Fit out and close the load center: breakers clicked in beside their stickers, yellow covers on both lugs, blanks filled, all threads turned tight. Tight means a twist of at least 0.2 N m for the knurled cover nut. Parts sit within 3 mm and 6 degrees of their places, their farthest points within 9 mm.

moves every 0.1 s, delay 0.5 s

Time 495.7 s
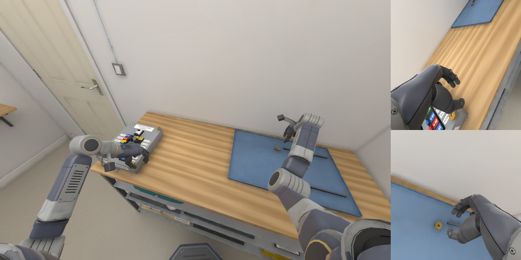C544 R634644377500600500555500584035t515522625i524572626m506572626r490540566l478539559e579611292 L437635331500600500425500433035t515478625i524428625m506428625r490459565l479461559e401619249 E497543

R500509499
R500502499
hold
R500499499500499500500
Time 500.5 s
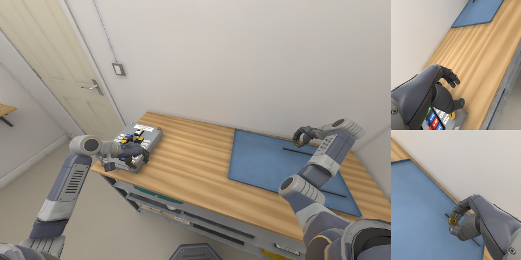C544 R639634362500600500512500599017t514531624i524564626m506562625r490542556l478542551e586612288 L437635331500600500425500433035t515478625i524428625m506428625r490459565l479461559e400619249 E497543

B516549569
B516549568
Rt503515496i499490497m500495499r500501500 B515545564
B513539555
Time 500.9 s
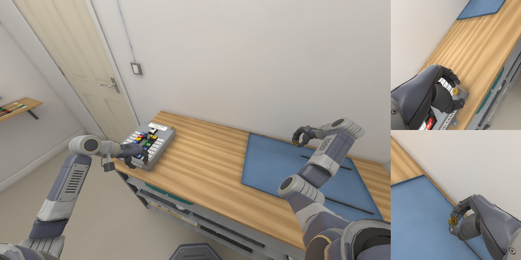C544 R638634362500600500512500599017t514531624i524564626m506562625r490542556l478542551e585612288 L435635331499600500425499433035t515478625i524428625m506428625r490459566l479461559e399619249 E497543

B511531544
B508521530
B504510514
B504505509
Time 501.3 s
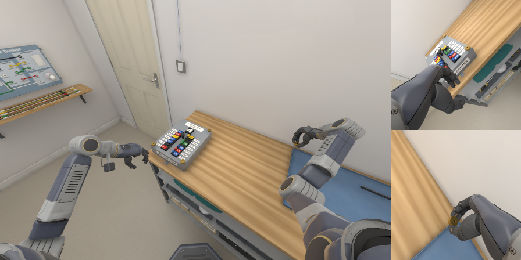C544 R639634361500600500512500599017t514531624i524563626m506562625r490542556l478542551e588612287 L437635330500600500425500433035t515478625i524428625m506428625r490459565l479461559e402619248 E497543

B509508518
B518517534
B526525549
B532532560
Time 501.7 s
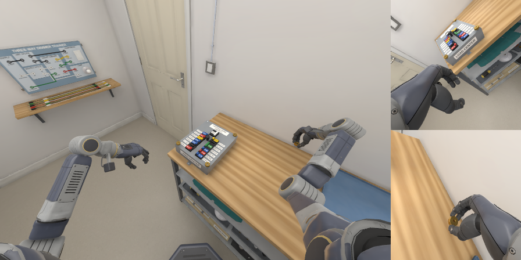C544 R640633361501600500512500599017t515531624i525563626m506562626r490543556l478542551e589612287 L438636330501600500425500433035t515478625i524428625m506428625r490459566l479461559e403619248 E497543

B535536567
B536538570
B535536569
B532533564
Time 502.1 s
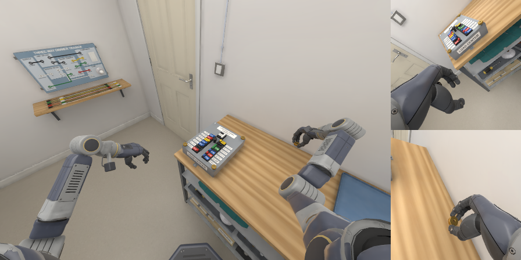C544 R638634363499600501512499599017t515531624i525563626m506562626r490543556l478542551e584612289 L435635332499600500425499433035t515478625i524428625m506428625r490459566l479461559e398619251 E497543

B527528555
B522523543
B515515529
B507507514
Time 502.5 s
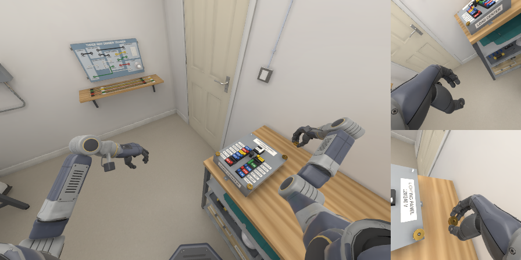C544 R639634361500600500512500599017t515531624i525563626m506562626r490543556l478542551e587612286 L437635330500600500425500433035t515478625i524428625m506428625r490459566l479461559e401619248 E497543

hold
hold
hold
hold
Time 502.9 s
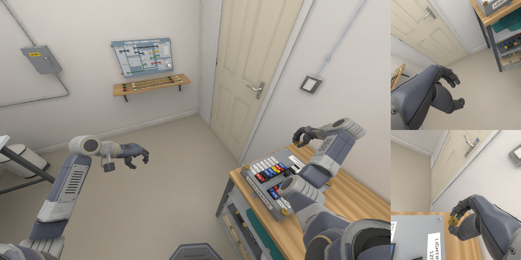C544 R640634361501600500512500599017t515531624i525563626m506562626r490543556l478542551e588612286 L437636330500600500425500433035t515478625i524428625m506428625r490459566l479461559e403619247 E497543

hold
hold
hold
hold
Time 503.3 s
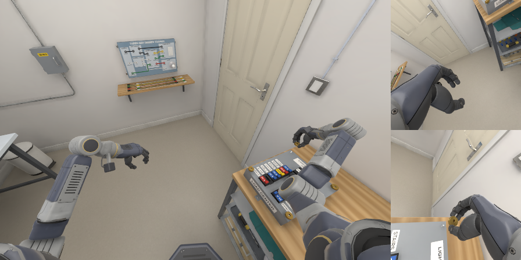C544 R639634362500600500512500599017t515531624i525563626m506562626r490543556l478542551e586612288 L436635331500600500425500433035t515478625i524428625m506428625r490459566l479461559e400619249 E497543

hold
R500507498
R500516497
R501522496
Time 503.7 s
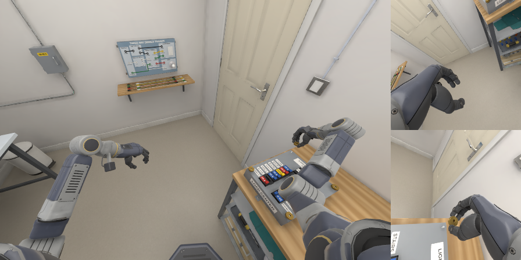C544 R639634362500600500512500599017t515531624i525563626m506562626r490543556l478542551e587612287 L437635331500600500425500433035t515478625i524428625m506428625r490459566l479461559e401619248 E497543

R501522497
R500519498
R500513498t502514496m501495498
R500510499
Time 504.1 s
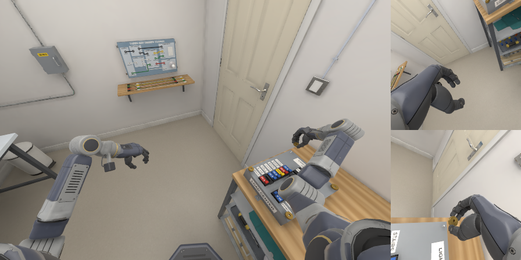C544 R639638361500600500512500599017t515531624i525563626m506562626r490543556l478542551e586613286 L437635331500600500425500433035t515478625i524428625m506428625r490459566l479461559e401619249 E497543

R499508499
Ri497489496
hold
hold
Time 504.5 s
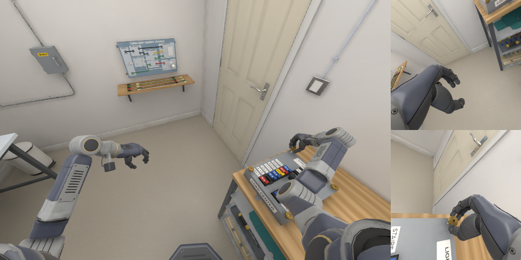C544 R640646361500600500512500599017t515531624i525563626m506562626r490543556l478542551e585615284 L437635331500600500425500433035t515478625i524428625m506428625r490459566l479461559e401619249 E497543

Rt501507498i499495499m500497499
Rt501500500i501500500m500499500
Rt500498500i501501500m500501500
Rt500497500i500503500m500503500
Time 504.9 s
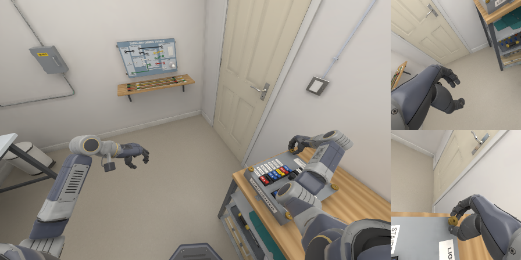C544 R640648361500600500512500599018t514530624i524564626m507563626r490543556l478542551e585616284 L437635331500600500425500433035t515478625i524428625m506428625r490459566l479461559e401619249 E497543

Rt500496500i500503500m500504500
Rt500493500i500507500m500508500r500499502l500499501
Rr500500504l501497503
Rt501496500i499504500r500499504l500498505
Rm499501500r500497504l500499503
Rm499500499r500497504l500500502
R501499503r500499505l501500502
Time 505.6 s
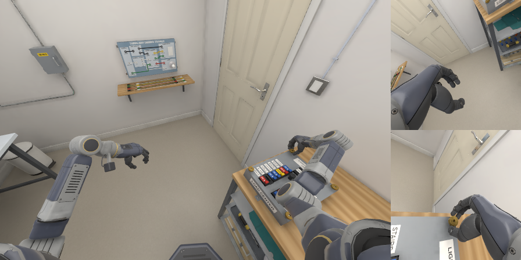C544 R640648361500600500512500599027t514526625i524568626m507568626r490543556l478542551e585616284 L437635331500600500425500433035t515478625i524428625m506428625r490459566l479461559e401619249 E497543

R501500509
R499500511r500500502
R494500509r500500501l500500502
R491499508
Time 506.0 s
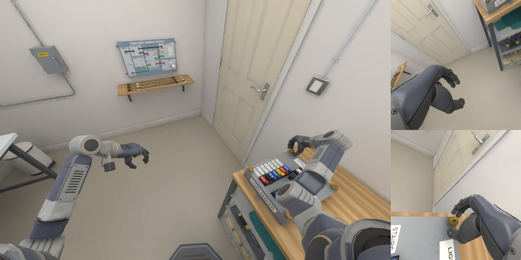C544 R640648361500600500512500599035t515522624i523572626m506572626r490540562l478539555e585616284 L437635331500600500425500433035t515478625i524428625m506428625r490459566l479461559e401619249 E497543

R492500510t502507499l500500502
R497500511t502509499
R502499512t501512499
R507499509t498513498i500499499
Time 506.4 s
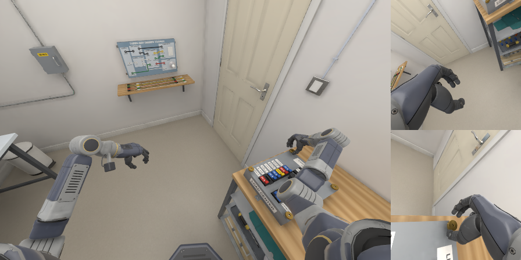C544 R639648365500600500512500599041t514516625i523572626m506572625r490540565l479539557e585614286 L437635331500600500425500433035t515478625i524428625m506428625r490459566l479461559e401619249 E497543

R512499505t496512498
R514499500t494508499
R513499495t493502500
R511500491t494498500
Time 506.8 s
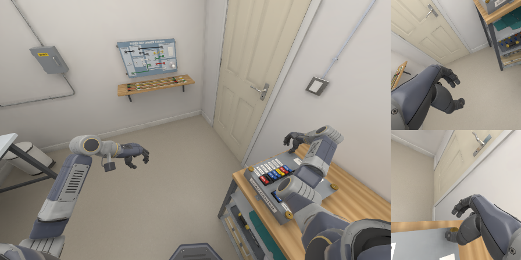C544 R638649369500600500512500599040t519517625i523572626m506572625r490540566l479539559e586612288 L437635331500600500425500433035t515478625i524428625m506428625r490459566l479461559e401619249 E497543

R507500488t495494501
R502500487t496491501
R497500486t497488502
R493501488t500487502
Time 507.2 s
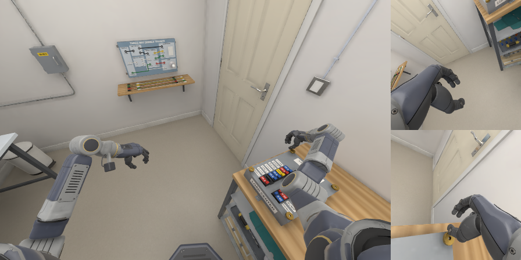C544 R642648370500600500512500599025t517532623i523571625m506572625r490540566l479539559e589608289 L437635331500600500425500433035t515478625i524428625m506428625r490459566l479461559e401619248 E497543

R489501491t502487502
R487500496t505490502
R486499502t507494501
R489499506t506499501
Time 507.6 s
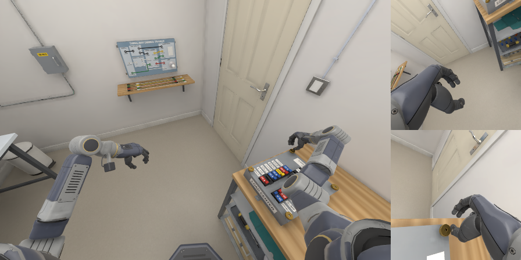C544 R643648366500600500513499599026t510531622i523571625m506572625r490540566l479539559e588611287 L437635330500600500425500433035t515478625i524428625m506428625r490459566l479461559e401619248 E497543

R493499509t505503500
R499499510t503505500
R503499510t501508499
R507500507t498508499
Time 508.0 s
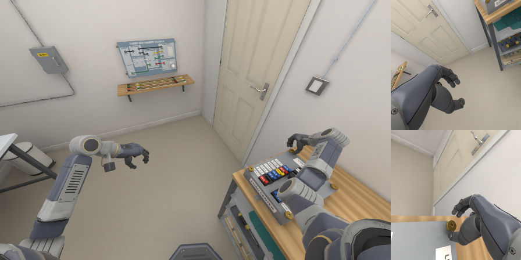C544 R639649365500600500512500599042t512515625i523571625m506572625r490540566l479539559e585614286 L437635331500600500425500433035t515478625i524428625m506428625r490459566l479461559e401619249 E497543

R511499504t496510499
R513499500t494509499
R515499496t490507499
R513500491t489502499
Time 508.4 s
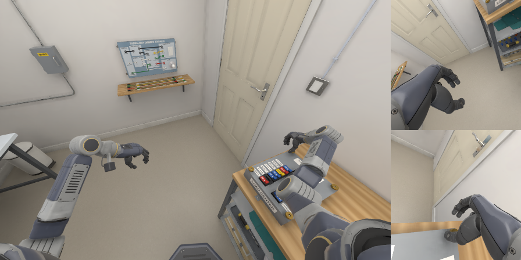C544 R637649369500600500512500599042t520514625i523571625m506572625r490540566l479539559e586612288 L437635331500600500425500433035t515478625i524428625m506428625r490459566l479461559e401619249 E497543

R509500487t489497500
R503501485t492493501
R498501485t495490502
R493501488t499489502
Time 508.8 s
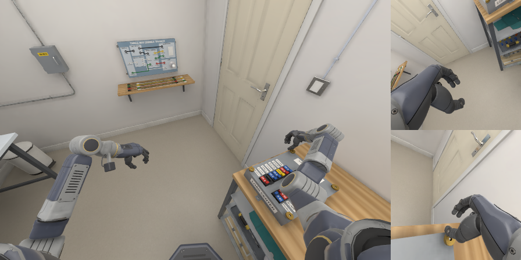C544 R642648371500600500513500599028t521528623i523571625m506572625r490540566l479539559e589608289 L437635331500600500425500433035t515478625i524428625m506428625r490459566l479461559e402619248 E497543

R489501492t502490502
R488499497t504494501
R488499502t507497501
R490499506t507500500
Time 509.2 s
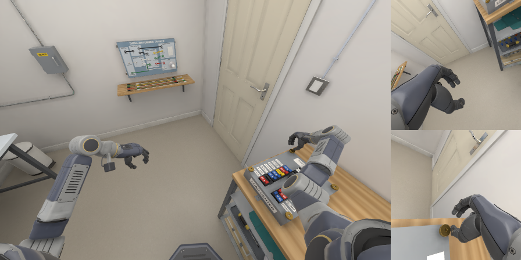C544 R643648366500600500513500599028t509529623i523571625m506572625r490540566l479539559e588611287 L437635330500600500425500433035t515478625i524428625m506428625r490459566l479461559e401619249 E497543

R493499509t507504500
R497499511t506507500
R502499511t504511499
R507499509t501513499
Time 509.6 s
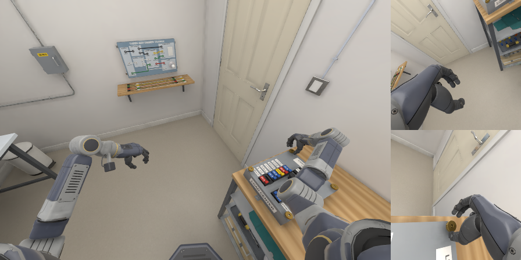C544 R639649365500600500512500599041t509515625i523571625m506572625r490540566l479539559e585614286 L437635331500600500425500433035t515478625i524428625m506428625r490459566l479461559e401619249 E497543

R512498505t499513499
R514498500t496510499
R514499495t493506499
R512500491t492501499
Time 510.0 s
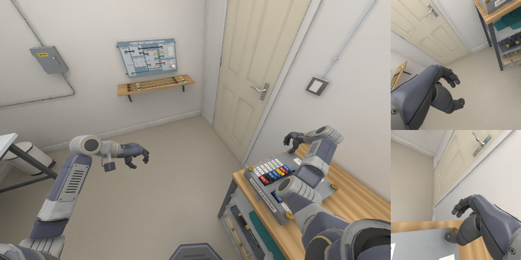C544 R637649369500600500512500599043t519514625i523571625m506572625r490540566l479539559e586612288 L437635331500600500425500433035t515478625i524428625m506428625r490459566l479461559e401619249 E497543

R509500488t492496500
R504500486t493492501
R498500486t494488502
R493500487t497486503
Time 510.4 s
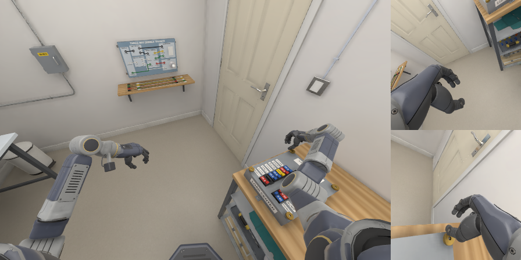C544 R641648370500600500512500599027t521530623i523571625m506572625r490540566l479539559e589609289 L437635331500600500425500433035t515478625i524428625m506428625r490459566l479461559e401619248 E497543

R489501491t501484503
R487501496t505486502
R487500502t508492501
R490500506t507498501
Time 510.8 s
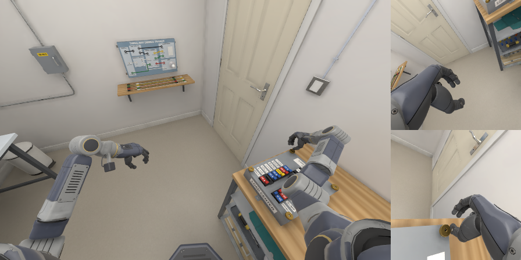C544 R643648366500600501513499599024t511533622i523571625m506572625r490540566l479539559e588611287 L437635330500600500425500433035t515478625i524428625m506428625r490459566l479461559e401619248 E497543

R494499509t505502500
R499499509t503505500
R503499509t502508500
R507498508t500511499
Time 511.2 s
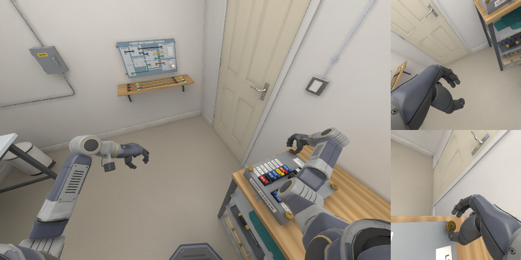C544 R639649365500600500512500599042t511514625i523571625m506572625r490540566l479539559e585614286 L437635331500600500425500433035t515478625i524428625m506428625r490459566l479461559e401619249 E497543

R511498506t497513499
R513499501t494512499
R515499496t490511499
R515499491t488507499
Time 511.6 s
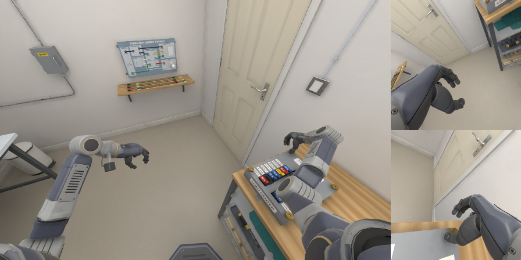C544 R638649369500600500512500599045t519511625i523571625m506572625r490540566l479539559e586612288 L437635331500600500425500433035t515478625i524428625m506428625r490459566l479461559e401619249 E497543

R511499487t488500499
R504500485t491495500
R498500485t494491501
R493500488t497489502
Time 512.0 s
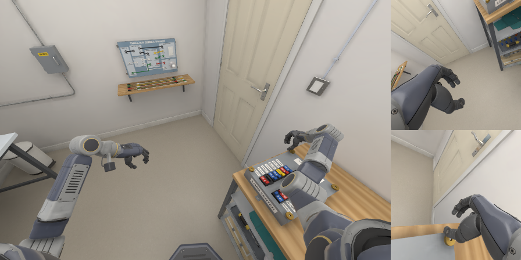C544 R641648371500600500513500599029t523527624i523571625m506572625r490540566l479539559e589609289 L437635331500600500425500433035t515478625i524428625m506428625r490459566l479461559e402619248 E497543

R489501492t501489502
R488500497t504492501
R488500502t507494501
R489500506t509498501
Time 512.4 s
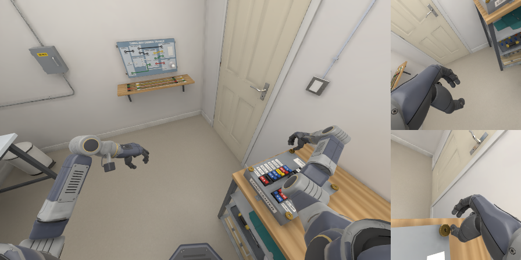C544 R643648366500600500513500599025t509531622i523571625m506572625r490540566l479539559e588611287 L437635330500600500425500433035t515478625i524428625m506428625r490459566l479461559e401619248 E497543

R492499509t510502501
R495499509t510507500
Rt506510500
Rt503512499
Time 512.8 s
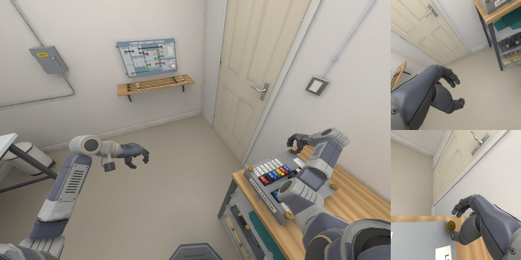C544 R639649365500600500512500599040t507517624i523571625m506572625r490540566l479539559e585614286 L437635331500600500425500433035t515478625i524428625m506428625r490459566l479461559e401619249 E497543

R501499499t500509499
Rt498506499
hold
R501499500t496503500
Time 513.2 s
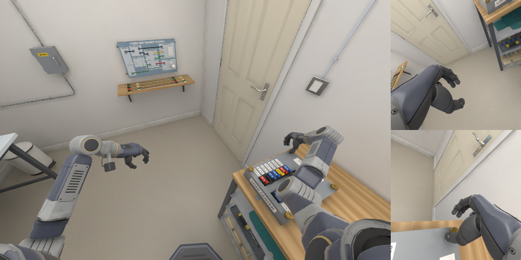C544 R637649368500600500512500599040t519517625i523571625m506572625r490540566l479539559e585613287 L437635331500600500425500433035t515478625i524428625m506428625r490459566l479461559e401619249 E497543

R503499503t495503500
R506498506t494502500
R510498506t493503499
R513499503t492502499
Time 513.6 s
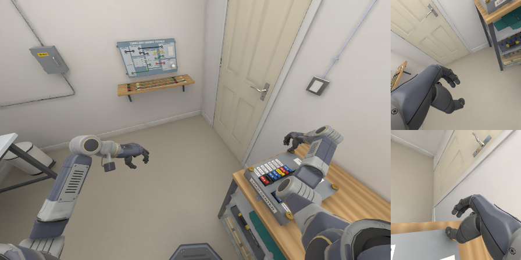C544 R637649368500600500512500599033t520523624i523571625m506572625r490540566l479539559e585613287 L437635331500600500425500433035t515478625i524428625m506428625r490459566l479461559e401619249 E497543

R515500499t489503499
R516499494t487502499
R515499490t483502499
R513499487
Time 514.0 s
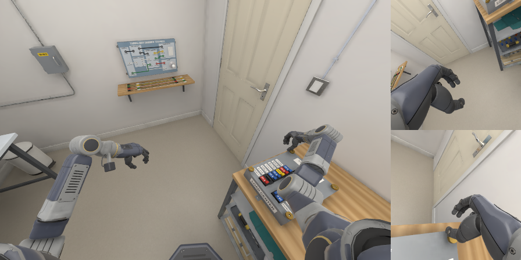C544 R639648370500600500512500599035t522522625i523571625m506572625r490540566l479539559e587611289 L437635331500600500425500433035t515478625i524428625m506428625r490459566l479461559e402619249 E497543

R510499485t479498500
R508499484t477494500
R504499486t474489500
R501499487t472484500
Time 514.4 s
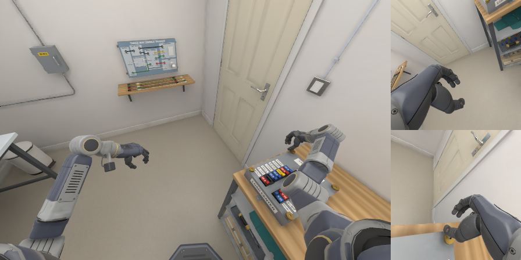C544 R641648369499600500513500599030t528526624i523571625m506572625r490540566l479539559e590609288 L437636331500600500425500433035t515478625i524428625m506428625r490459566l479461559e402619248 E497543

R503499489t470480500
Rt471475500
Rt471471500
Rt472467500
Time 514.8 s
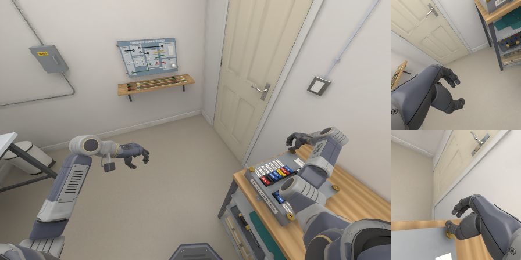C544 R640648366499600501513499599019t525537621i523571625m506572625r490540566l479539559e587613285 L437636330500600500425500433035t515478625i524428625m506428625r490459566l479461559e402619248 E497543

R512498490t472465499
R512494490t471462498
R513491489t471461497
R514490490t471468494
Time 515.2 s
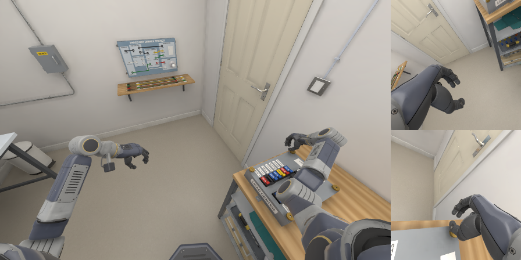C544 R638649365499600501512499599018t518538620i523571625m506572625r490540566l479539559e586614284 L437636330500600500425500433035t515478625i524428625m506428625r490459566l479461559e402619247 E497543

R504492498t503502501
R499495499t521518505
R496497496t523522505
R495498492
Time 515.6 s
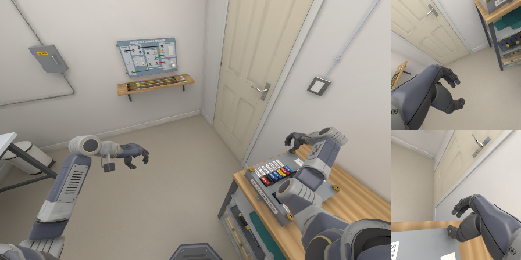C544 R640646364501600500513500599049t498507622i523571625m506572625r490540566l479539559e587614285 L437635330500600500425500433035t515478625i524428625m506428625r490459566l479461559e402619248 E497543

R497499491t507507500
R499502494
R500507497
R500512499
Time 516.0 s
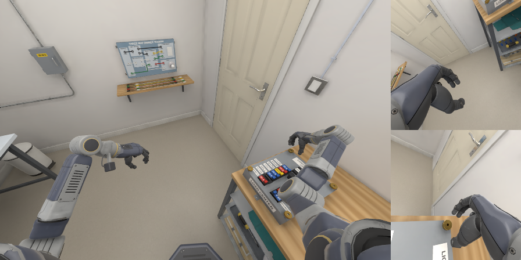C544 R640644363500600500512500599042t508514624i523571625m506572625r490540566l479539559e586614286 L437635331500600500425500433035t515478625i524428625m506428625r490459566l479461559e401619249 E497543

R500513499t500501500
R500508499
hold
hold
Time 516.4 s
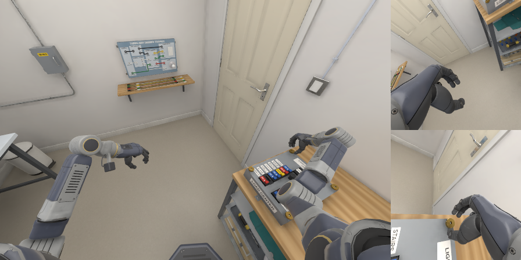C544 R639646361500600500512500599035t515521624i523571625m506572625r490540566l479539559e585616284 L437635331500600500425500433035t515478625i524428625m506428625r490459566l479461559e401619249 E497543

Rt500504500i500497500m500496500
Rt500505500
Ri500496500m500496500
Rt500504500i500497500m500496500
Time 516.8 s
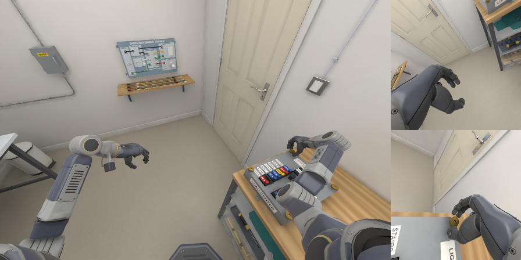C544 R639649361500600500512500599035t515522624i523571625m506572625r490540566l479539559e585616284 L437635331500600500425500433035t515478625i524428625m506428625r490459566l479461559e401619249 E497543

Rt500504500i500497500m500496500
Rt500504500i500497500m500496500
R500499499t500504500i500497500m500495500
Rt500499500i500497500m501500500
R500499499t500501500i500501501m501500500
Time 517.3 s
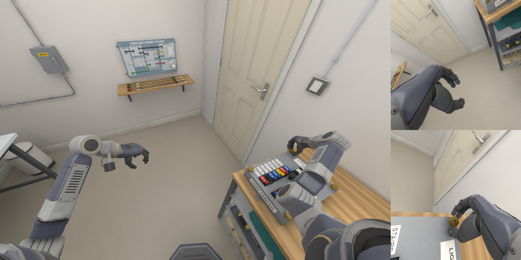C544 R639649361500600500512500599026t515526624i523568625m506568625r490540566l479539559e585616284 L437635331500600500425500433035t515478625i524428625m506428625r490459566l479461559e401619249 E497543

Rt501514496i499495499m500494498r500500499l500500499
Rt503527490i499489496m499487495r500500497l500500497
Rt504534484i498483493m499483492l501500497
Rt504533485i498484494r500500497
Rt503530487i497486495m499485493r500500497l501501498
Rt502523492i498490497m499489496l500500498
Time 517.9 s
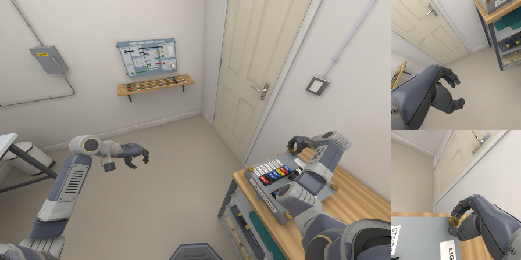C544 R640649361500600500512500599021t515529625i524565626m507565625r490540566l479539559e585616284 L437635331500600500425500433035t515478625i524428625m506428625r490459566l479461559e401619249 E497543

Rt503525491i498489497m499488495r500500497l500500498
Rt503528488i498487495m500487494r500500497l500500498
Rt504531486i497485495m500485493l500501498
R500499500500501500500t504533485i497485494m500484492r500501498l500501498
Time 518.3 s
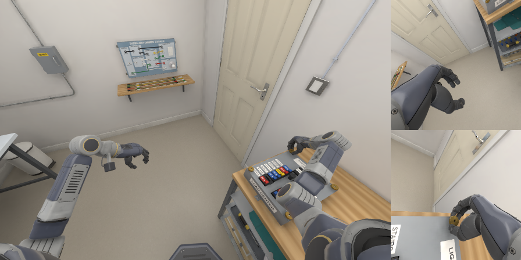C544 R639650361500600500512500599016t515532624i524563625m506563625r490540562l479539556e585616284 L437635331500600500425500433035t515478625i524428625m506428625r490459566l479461559e401619249 E497543

R500499500500508500500r500501498l500501498
R500499500500516500500
R500499500500519500500
R500499500500519500500m500485493r499501499l500501499
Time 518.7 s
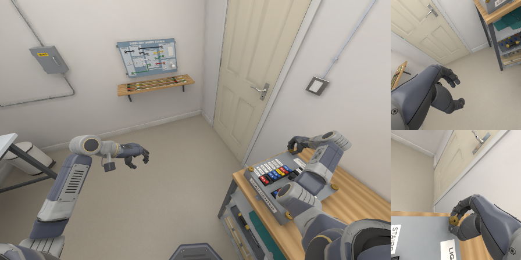C544 R639649361500600500512500599016t515532624i524563625m505563625r490540559l479540554e585616284 L437635331500600500425500433035t515478625i524428625m506428625r490459566l479461559e401619249 E497543

R500498500501520500500
R500498500501520499500
R500499500500520499500r500502499
R500498500500518500500
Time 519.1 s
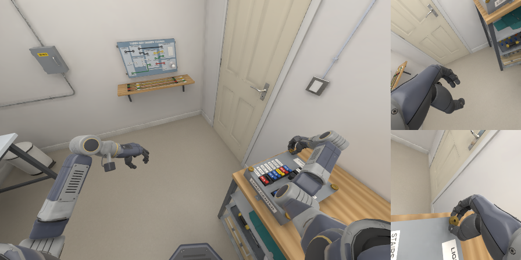C544 R639650361500600500527500596015t515532624i524563625m505562625r491541557l479541551e582618283 L437635331500600500425500433035t515478625i524428625m506428625r490459566l479461559e401619249 E497543

R500498500500511500500
hold
hold
hold
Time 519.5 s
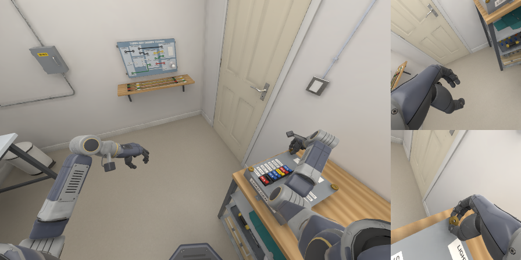C544 R639650361500600500553500585015t515532624i524563625m505562625r490542556l478542551e577621283 L437635331500600500425500433035t515478625i524428625m506428625r490459566l479461559e401619249 E497543

R501498499501507500500
R501498499501514500500
R501498500500516499500
R501498500500516499500
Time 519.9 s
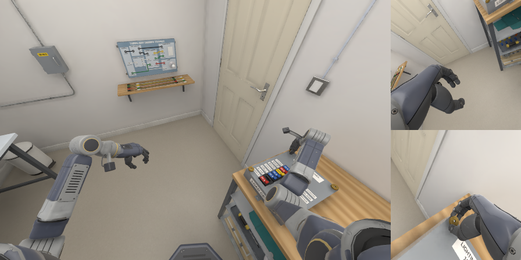C544 R639650361500600500564500577015t515532624i524563625m505562625r490543556l478542551e576621283 L437635331500600500425500433035t515478625i524428625m506428625r490459566l479461559e401619249 E497543

R501498499500516500500
R501498499500515500500
R501498499500510499500
hold
